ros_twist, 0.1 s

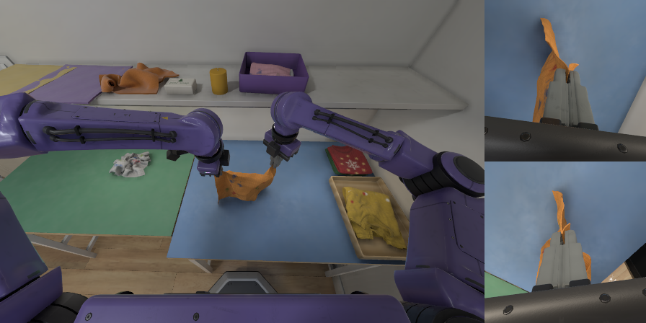R 474 -112 241, 7 1 -100, -74 -67 -5, 3. L 433 77 251, 26 -3 -97, 96 -9 26, 3. Base. Head 0 50. Camera 127 0 660, 64 0 -77, 0 -100 0

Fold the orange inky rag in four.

right_twist: {linear: {x: -0.013, y: -0.029, z: 0.038}, angular: {x: 0.03, y: -0.04, z: -0.68}}
right_gripper: {position: 0.006}
left_twist: {linear: {x: 0.039, y: 0.020, z: 0.026}, angular: {x: -0.01, y: 0.15, z: -0.01}}
left_gripper: {position: 0.006}
cmd_vel: {linear: {x: 0.000, y: 0.000}, angular: {z: 0.00}}
head: {pan: 0.00, tilt: 0.00}
